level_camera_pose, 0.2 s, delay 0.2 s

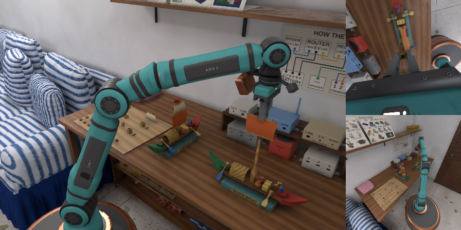R 313 469 847, 1 100 0, -65 0 -76, 19. Base. Camera 1609, 0 48 88, 100 1 0
R578617462501600500435500424019 B500500500

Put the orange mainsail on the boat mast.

R579622462501600500435500424000
